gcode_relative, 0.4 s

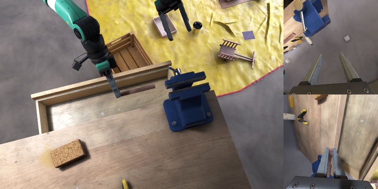R 383 -43 249, 64 14 -76, -76 0 -64, 12. L 288 198 392, 100 0 0, 0 88 48, 52. Base. Camera 663 -9 1010, -31 6 -95, 25 97 -2

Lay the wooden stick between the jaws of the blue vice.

T1 G91 G1 X18.5 Y12.2 Z-1.2 A0.0 B0.4 C0.0 S0.0
